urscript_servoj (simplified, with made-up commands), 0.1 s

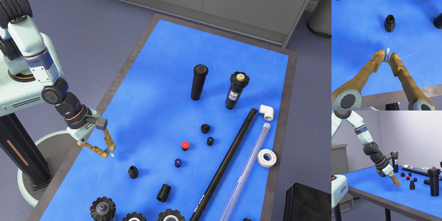R joints 75 26 133 -49 -15 -135, 192 -317 57, 33 -45 -83, -91 -40 -14, 12. Torso joints 623. Camera 149 -726 828, 27 50 -82, 91 -42 5
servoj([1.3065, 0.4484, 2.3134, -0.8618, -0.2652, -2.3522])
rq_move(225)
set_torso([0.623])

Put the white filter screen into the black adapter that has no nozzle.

servoj([1.3142, 0.4141, 2.3075, -0.9130, -0.2788, -1.9273])
rq_move(231)
